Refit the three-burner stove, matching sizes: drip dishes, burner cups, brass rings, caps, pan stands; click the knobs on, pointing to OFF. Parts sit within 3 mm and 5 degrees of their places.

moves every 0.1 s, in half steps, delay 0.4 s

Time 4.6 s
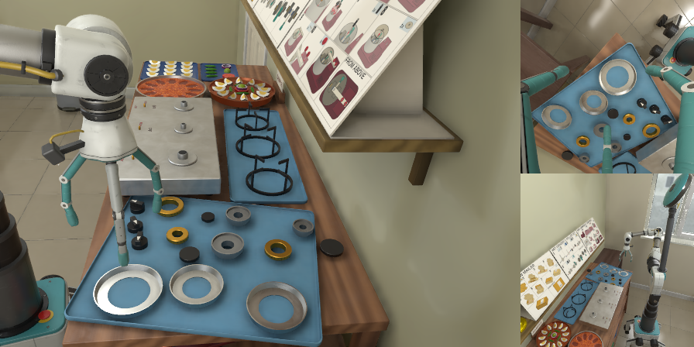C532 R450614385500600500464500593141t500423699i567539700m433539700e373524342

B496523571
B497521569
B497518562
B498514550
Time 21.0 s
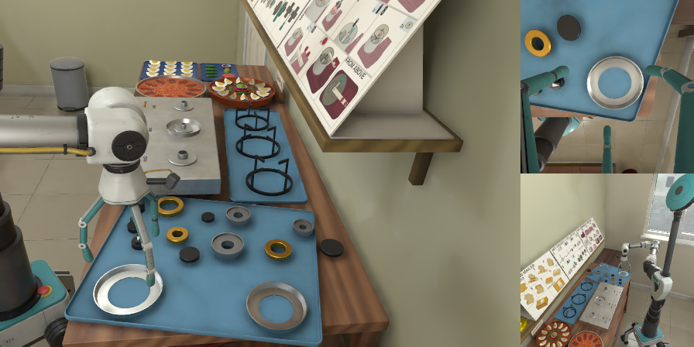C532 R448645400500600500463500407141t500423699i567538700m433539700e372558357

hold
hold
hold
hold
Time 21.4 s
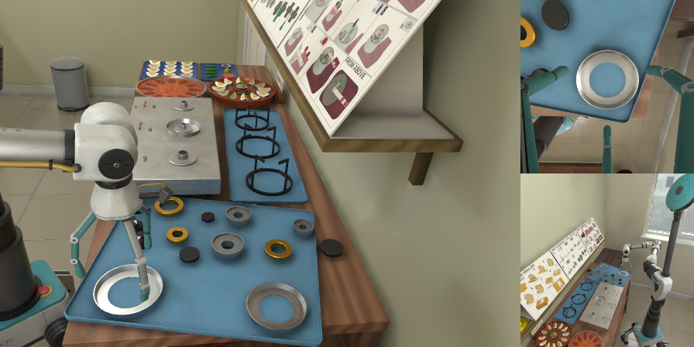C532 R446649396500600500465500406141t500423699i567538700m433539700e368559356

R501496504
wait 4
R501510502
R501522502
R501540502
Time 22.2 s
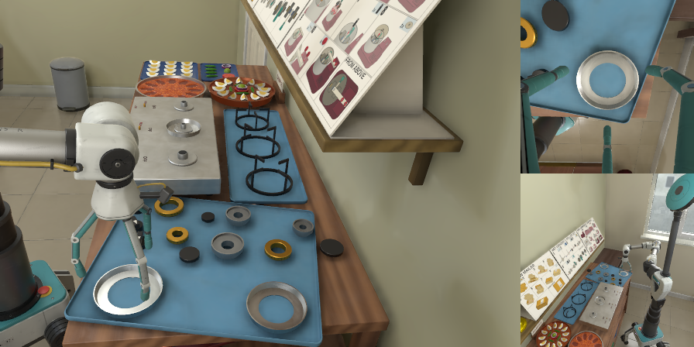C532 R447649396500600500465500406141t500423699i567538700m433539700e368558356

R501552502501500497500
R500554500e515522500
R498548501e510522499
R499536503
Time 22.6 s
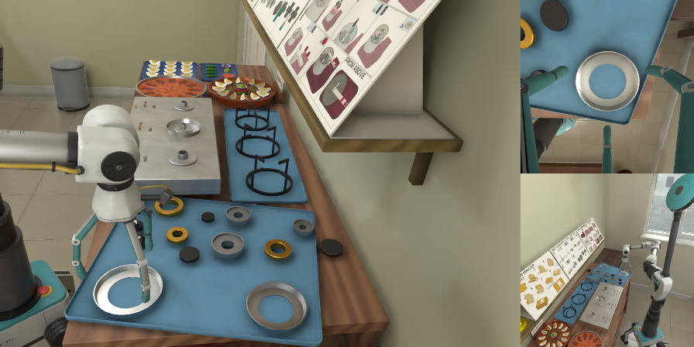C532 R447651396500600500465499406141t500423699i567538700m433539700e369559356

R499524503500500500500
hold
hold
hold
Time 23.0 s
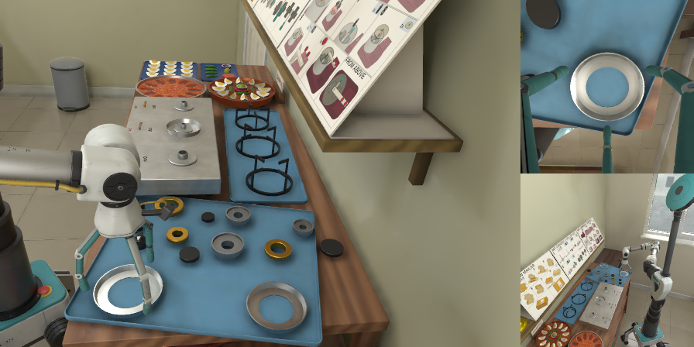C532 R447659396500600500465500406141t500423699i567538700m433539700e370561356

Rt500503500i498500500m501499500
Rt500509500i494497500m506496500
Rt500513500i490495500m509494500
Rt500512500i491494500m510494500
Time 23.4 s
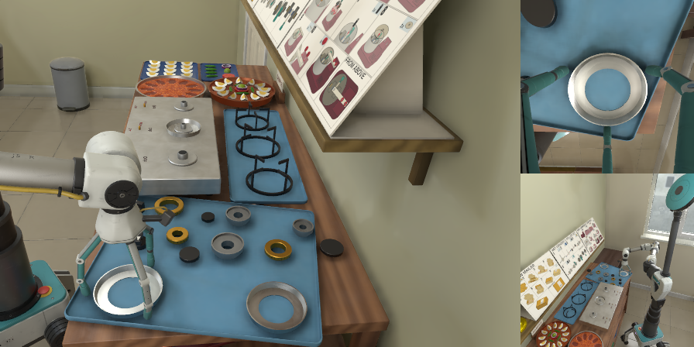C532 R447662396500600500465500406141t500423699i567538700m433539700e371562356

Rt500499500i499499500m509495500
Rt500506501i493495501
Rt500514501i483490501m515491501
Rt500521500i475487500m520488501
Rm521487501
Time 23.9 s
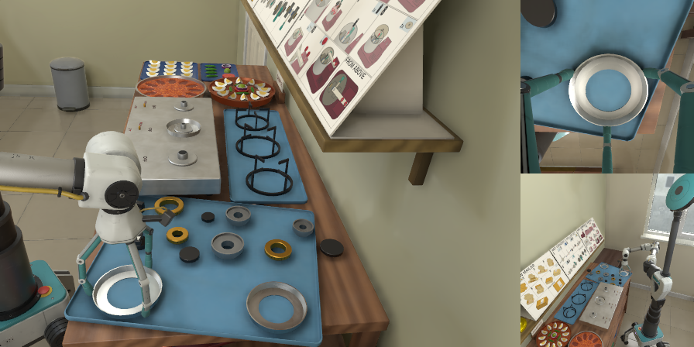C532 R447662396500600500465500406124t500434699i560535700m439535700e371562356

Rt500517500m523486500
Ri477485500
R499490503
R499480503
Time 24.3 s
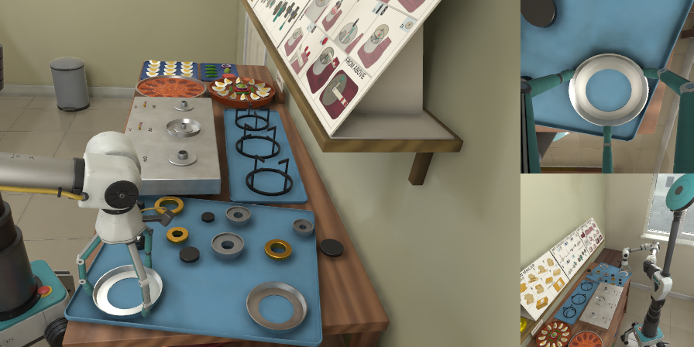C532 R447662396500600500465500406122t500435700i560535700m441535700e371562356

R498462501
R498446501
R498442501e492492501
R499448503
R499464503
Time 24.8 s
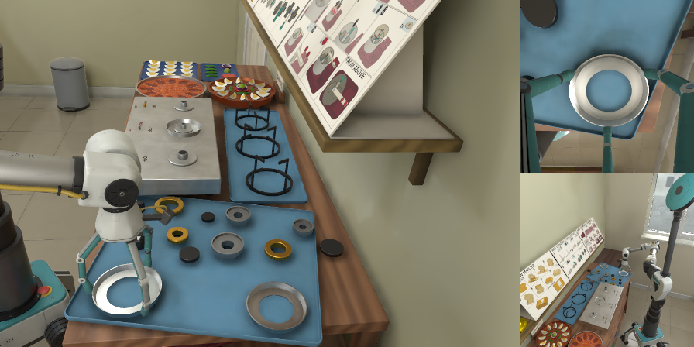C532 R447660396500600500465500406122t500436699i559535700m440535700e371561356

hold
hold
hold
hold
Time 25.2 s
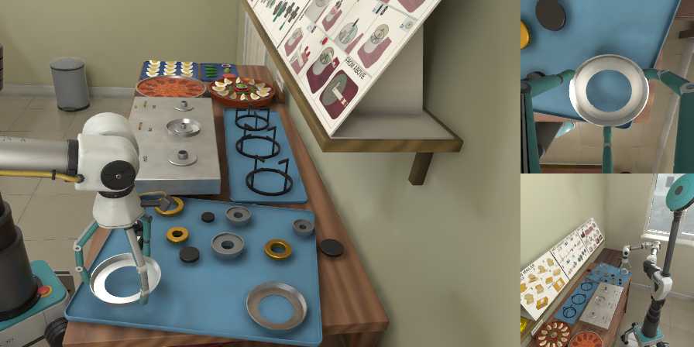C532 R447653396500600500465500406122t500436699i559535700m441535700e369560356

R503480510
R509462520
R522438548
R532426574e566494508
R543426602m524487500e597500513
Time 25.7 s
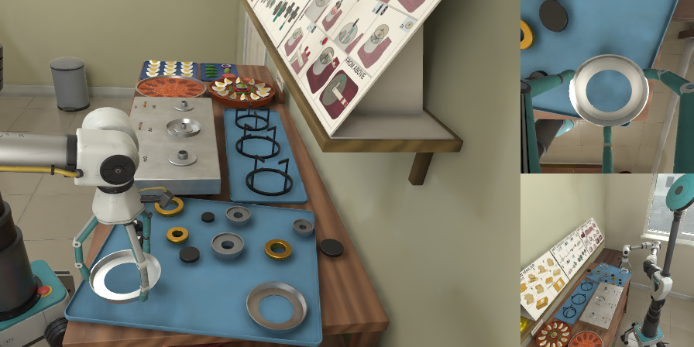C532 R447651396500600500465500406122t500436699i559535700m441535700e369559356

R550438623e617506519
R552454637e632510527
R548468644e639516535
R544480650e645524546
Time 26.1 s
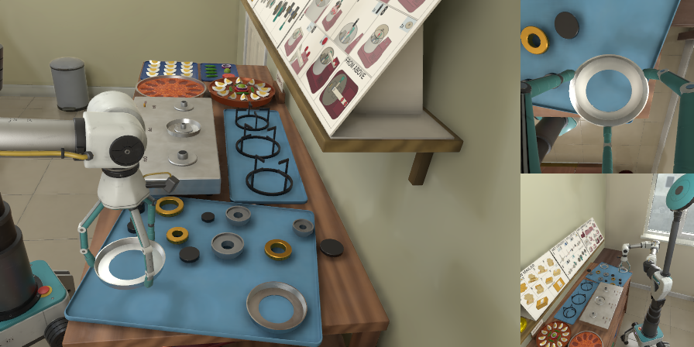C532 R450644401500600500465500406122t500436699i559535700m441535700e373557357

R538488652
R530492654
R523496657
R514496657
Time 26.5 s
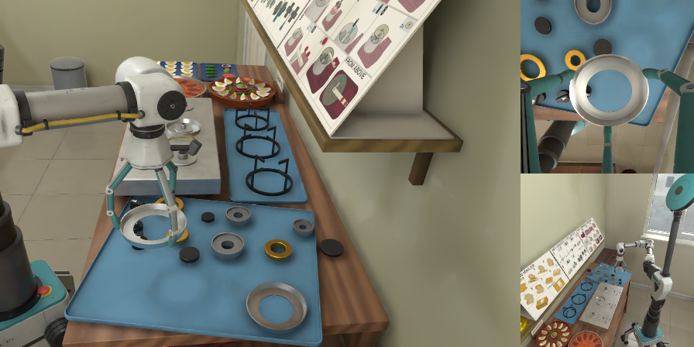C532 R457636420500600500465500406122t500436699i559535700m441535700e391558360

R509498659
R500498657
R494500657
R485502656
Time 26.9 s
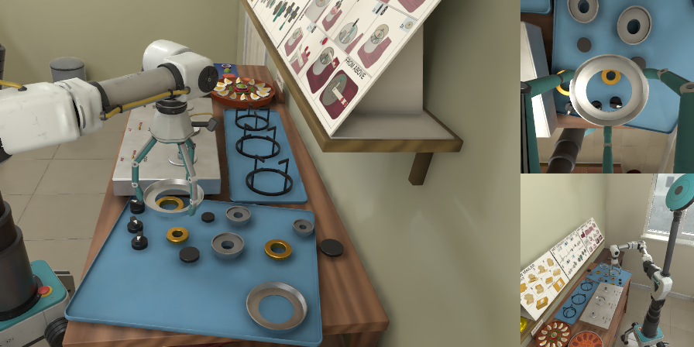C532 R463635443500600500465500406122t500436699i559535700m441535700e414563369

R480504655
R473508653
R470510648i476487500e574534627
R469510625
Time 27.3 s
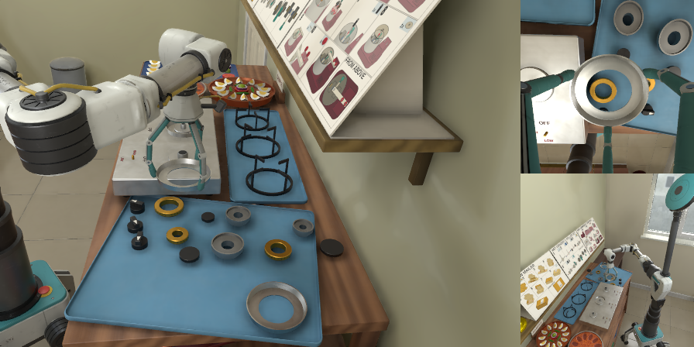C532 R464635467500600500465500406122t500436699i559535700m441535700e433570385

R474506596
R481504559
hold
R493498511
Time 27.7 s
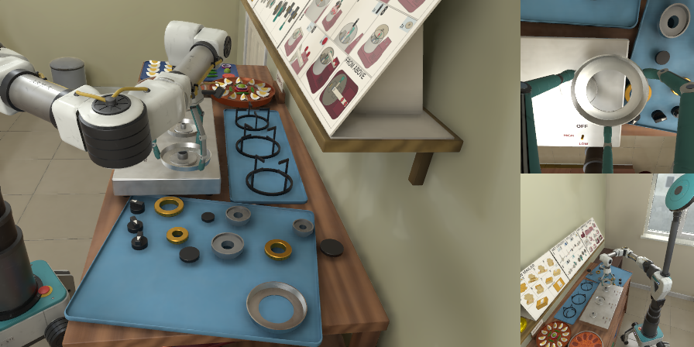C532 R461637491500600500465500406122t500436699i559535700m441535700e448578405

hold
hold
hold
hold
